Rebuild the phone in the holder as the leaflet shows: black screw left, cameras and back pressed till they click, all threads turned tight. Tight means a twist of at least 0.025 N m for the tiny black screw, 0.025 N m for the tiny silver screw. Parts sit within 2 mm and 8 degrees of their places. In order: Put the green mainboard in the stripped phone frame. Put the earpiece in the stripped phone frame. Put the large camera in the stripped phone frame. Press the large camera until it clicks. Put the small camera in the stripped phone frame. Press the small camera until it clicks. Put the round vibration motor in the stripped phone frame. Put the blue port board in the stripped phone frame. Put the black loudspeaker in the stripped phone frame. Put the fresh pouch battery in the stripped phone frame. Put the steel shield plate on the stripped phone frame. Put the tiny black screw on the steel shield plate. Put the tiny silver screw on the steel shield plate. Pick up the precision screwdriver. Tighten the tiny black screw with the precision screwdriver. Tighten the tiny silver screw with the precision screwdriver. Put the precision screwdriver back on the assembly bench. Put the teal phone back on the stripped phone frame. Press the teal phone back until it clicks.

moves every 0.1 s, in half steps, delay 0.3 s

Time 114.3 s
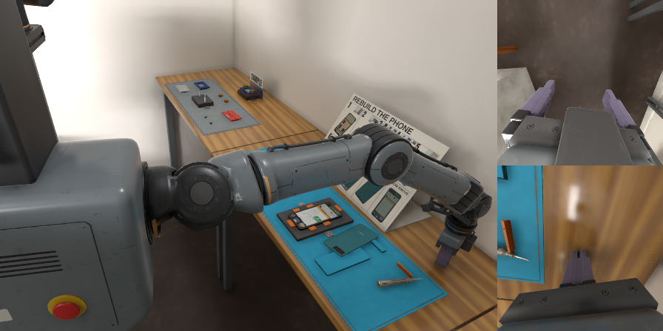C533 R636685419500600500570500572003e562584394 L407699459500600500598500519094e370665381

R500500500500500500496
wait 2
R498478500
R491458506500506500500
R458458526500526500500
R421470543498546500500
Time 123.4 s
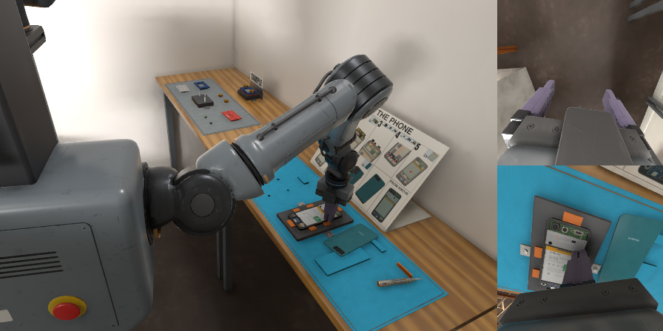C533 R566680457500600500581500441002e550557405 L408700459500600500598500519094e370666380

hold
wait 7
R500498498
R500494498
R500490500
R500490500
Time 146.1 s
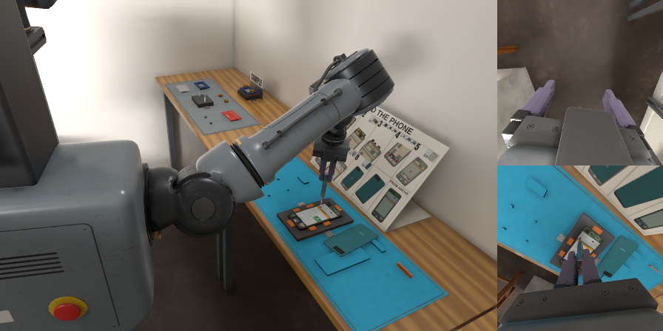C533 R561654471500600500591500459014e549553403 L408700459500600500598500519094e370666380

R500506498500614500500
R500506498500614500500
R500506498500616502500e507516497
R500506498500616502500e500500498
R500506498500614500500
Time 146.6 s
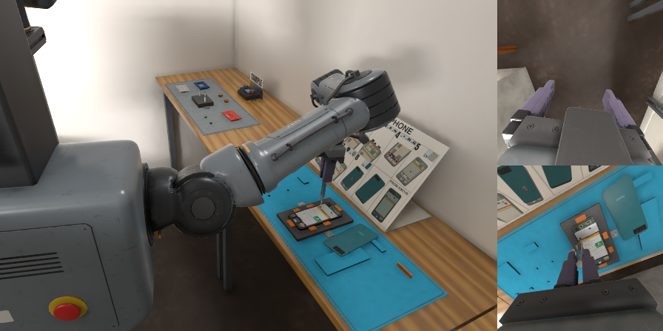C533 R561654471500600500506500400014e554561401 L408700459500600500598500519094e370666380

R500506498500614500500e502502500
R500506498500614500500
R500506498500614500500e502502498
R499506496500616502500e500500500
R498506498500616502500e502502498
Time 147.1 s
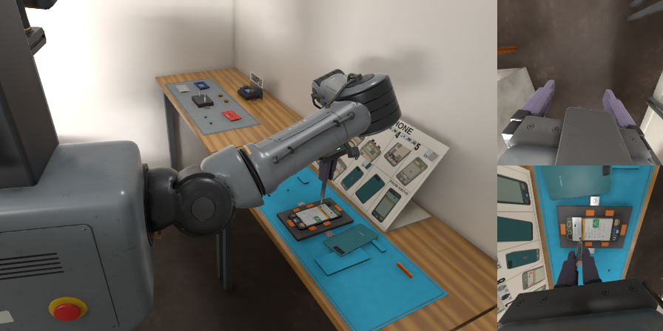C533 R561654471500600500414500449014e554562400 L408700459500600500598500519094e370666381

R498506498500614500500e498500502
R498506498500614500500
R498506498500616502500
R500506498500606502500
R500506498500566502500
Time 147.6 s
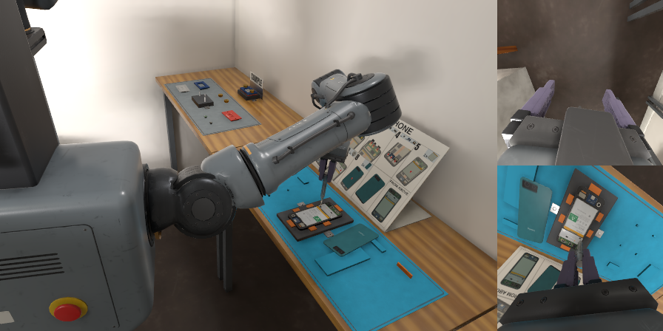C533 R561654471501600500415500552014e554562400 L408700459500600500598500519094e370666381

R498506498500524502500
hold
hold
hold
hold
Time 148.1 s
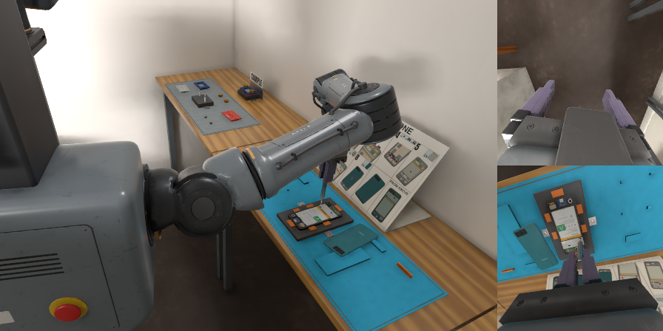C533 R561654471500600500462500592014e556566400 L408700459500600500598500519094e370666381

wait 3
R498496498500486500500
R498488498500466500500e494482501
R500488500500436500500
R500492500500408500500
R500496500500396500500
R500496500500392500500
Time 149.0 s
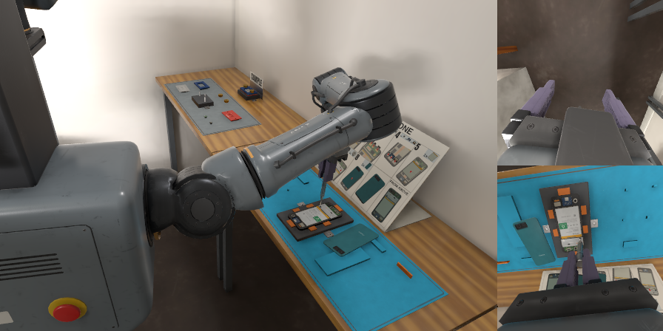C533 R561652471500600500445500583014e556565400 L407700459500600500598500519094e370666381

R502498500500390500500
R500498500500390500500
R500498500500390498500e479466510
R500500500500392498500
R500500500500390500500
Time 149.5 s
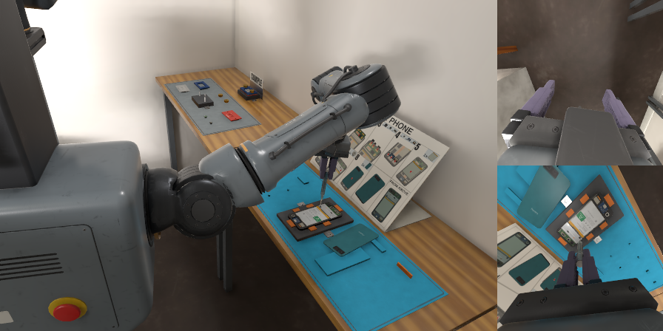C533 R561651471500600500400500497014e553558400 L408700459500600500598500519094e370666381

R500500500500390500500
R502498500500390500500
R502498500500390500500
R500498502500392500500e470470512
R500500502500390500500
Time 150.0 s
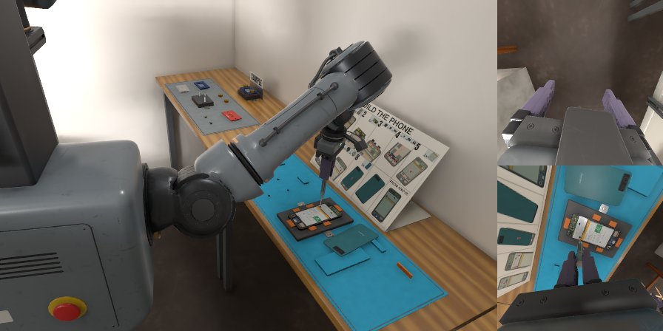C533 R561651471500600500454500411014e547550402 L408700459500600500598500519094e370666380

R500500500502390500500
R500500500502390500500
R500498500500390500500e479484510
R500498500500390500500e493496503
R500500500500390500500e502502500
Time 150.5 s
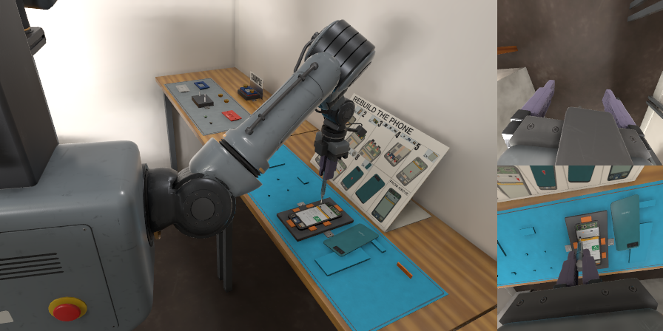C533 R561651471500600500555500416014e540543406 L407700459500600500598500519094e370666381

R500500500500390500500e498498502
R500500502500390500500e494496503
R500500500500390500500e498500502
R500500500500390500500e500500500
R500500500500392500500e502502500
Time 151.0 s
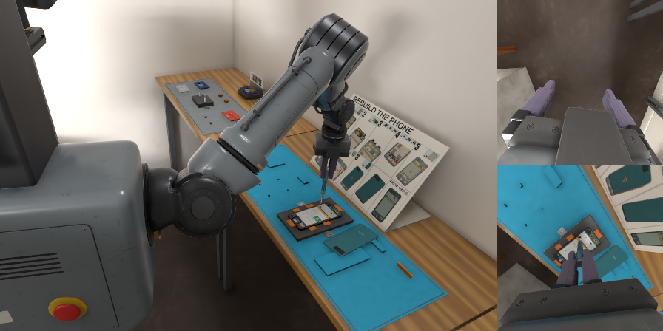C533 R561651471500600500600500507014e537540407 L408700459500600500598500519094e370666381

R500500500500400500500e500500500
R500498500500412500500e500500500
R500500500500436500500e502502500
R500500500500460500500e506504499
R502500500500480500500
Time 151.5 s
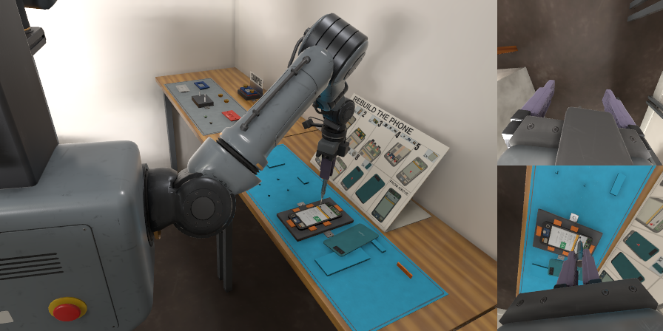C533 R561651471500600500547500588014e537540407 L408700459500600500598500519094e370666381

hold
R500500500500498500500
hold
hold
R498508500
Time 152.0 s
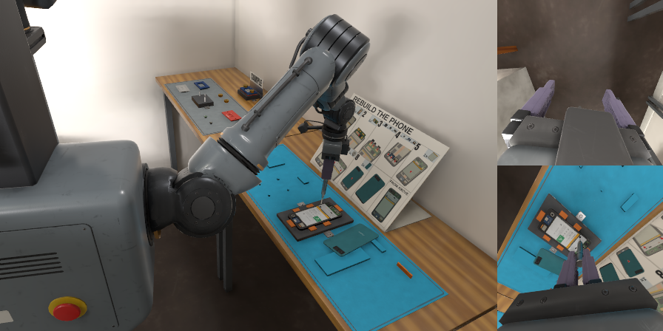C533 R562651471500600500522500598014e537541407 L408700459500600500598500519094e370666380

R498514500
R500514500
R500508500
R500506500
R500506498500508500500
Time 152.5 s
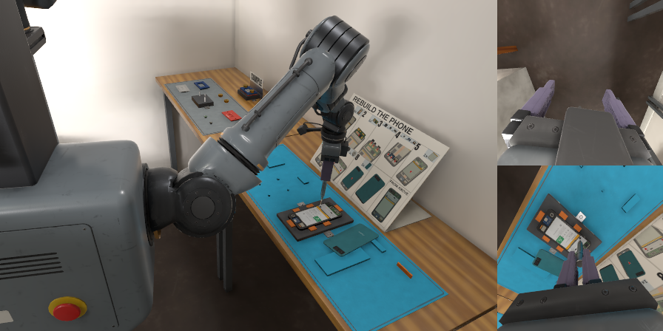C533 R561653471500600500522500598014e537541407 L408700459500600500598500519094e370666380

R500506498500548500500
R500506498500592500500
R500506498500610500500
R500506498500614500500
R500506498500616500500
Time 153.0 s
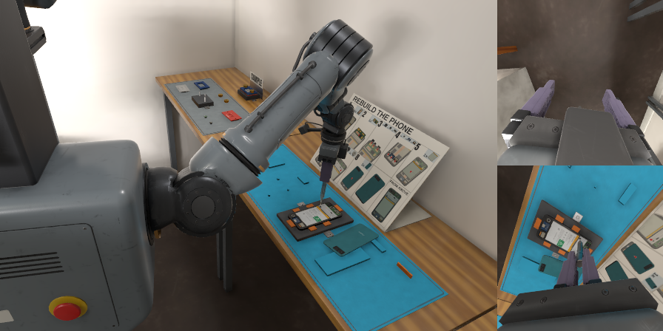C533 R561654471500600500545500589014e539543407 L408700459500600500598500519094e370666380

R500506498500614502500
R500506498500614502500
R500506498500616500500
R500506498500614500500
R500506498500614502500
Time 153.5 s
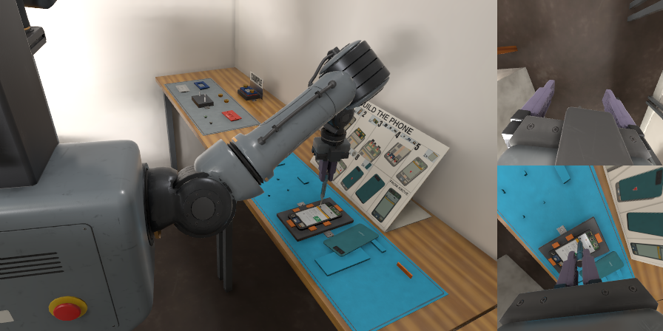C533 R561654471500600500600500502014e547550404 L408700459500600500598500519094e370666380

R500506498500616502500
R498506498500616500500
R498506498500614500500
R500506498500614502500
R500506498500614502500e507516497
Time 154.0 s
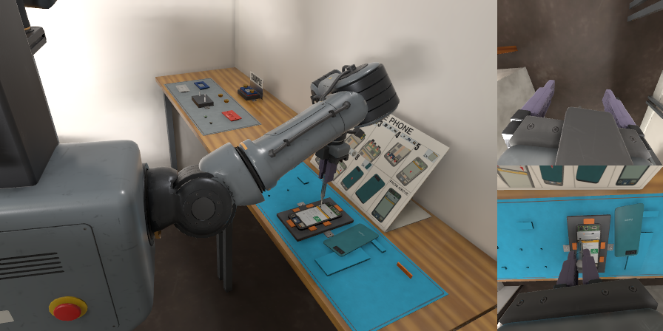C533 R561654471500600500547500412014e552558401 L408700459500600500598500519094e370666380

R498506498500616502500e500500500
R498506498500616500500
R498506498500614500500e502502498
R498506498500614500500e500498498
R498506500500614500500e500502500
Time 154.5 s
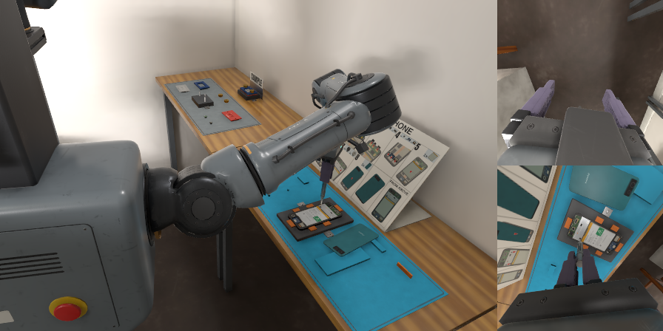C533 R561654471500600500443500418014e554562400 L408700459500600500598500519094e370666381

R498506500500616502500e502506500
R500506500502616502500e504506497
R498506498502614500500e502502500
R498506500500614500500
R498506500500614500500e507516497
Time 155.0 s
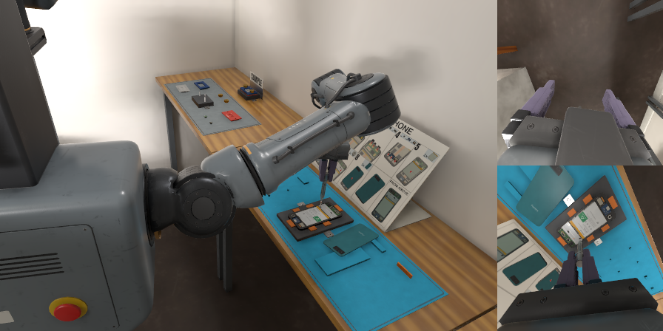C533 R561654471500600500401500512014e554562401 L408700459500600500598500519094e370666381

R500506500502606500500
R500506498502566502500
R500506498500524502500
hold
hold
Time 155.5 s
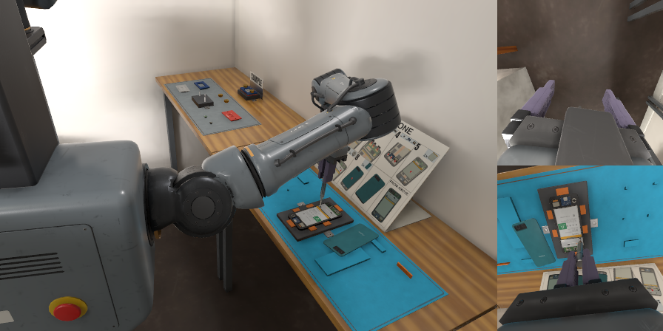C533 R561654471500600500457500590014e555565400 L408700459500600500598500519094e370666381

hold
hold
hold
R500498498500486500500
R500490498500466500500
R498488500500436500500
